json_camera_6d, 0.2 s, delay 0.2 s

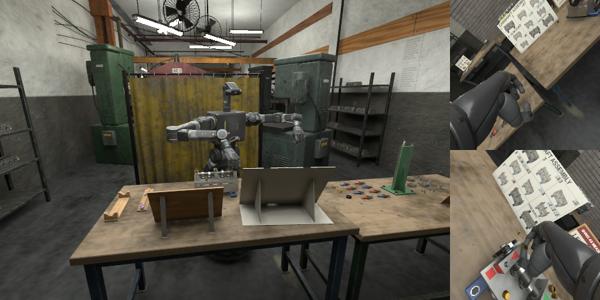R 56 124 1278, 1 97 26, 55 21 -81, 2, tips 19 34 107, 19 57 109, 6 44 70, -10 42 61, -22 41 56. L 541 -43 1639, 0 98 19, 11 -19 98, 12, tips 17 -28 107, 18 -66 108, 6 -43 74, -10 -40 66, -22 -39 60. Base. Camera 590, -1 -97 -26
{"right": {"position": [0.056, 0.124, 1.278], "rotation": [0.835, -0.153, 0.528, 0.550, 0.210, -0.808], "gripper": 0.002, "thumb": [0.019, 0.034, 0.107], "index": [0.019, 0.057, 0.109], "middle": [0.006, 0.044, 0.070], "ring": [-0.010, 0.042, 0.061], "little": [-0.022, 0.041, 0.056]}, "left": {"position": [0.541, -0.043, 1.639], "rotation": [-0.994, -0.021, 0.107, 0.109, -0.192, 0.975], "gripper": 0.012, "thumb": [0.017, -0.028, 0.107], "index": [0.018, -0.066, 0.108], "middle": [0.006, -0.043, 0.074], "ring": [-0.010, -0.040, 0.066], "little": [-0.022, -0.039, 0.060]}, "base": [0.000, 0.000, 0.000]}

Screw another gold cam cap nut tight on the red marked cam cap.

{"right": {"position": [0.057, 0.123, 1.279], "rotation": [0.835, -0.151, 0.529, 0.550, 0.212, -0.808], "gripper": 0.006, "thumb": [0.013, 0.032, 0.106], "index": [0.023, 0.062, 0.109], "middle": [0.006, 0.044, 0.069], "ring": [-0.010, 0.042, 0.061], "little": [-0.022, 0.041, 0.056]}, "left": {"position": [0.541, -0.043, 1.639], "rotation": [-0.994, -0.023, 0.106, 0.109, -0.192, 0.975], "gripper": 0.012, "thumb": [0.017, -0.028, 0.107], "index": [0.018, -0.066, 0.108], "middle": [0.006, -0.044, 0.073], "ring": [-0.010, -0.040, 0.066], "little": [-0.022, -0.039, 0.060]}, "base": [0.000, 0.000, 0.000]}
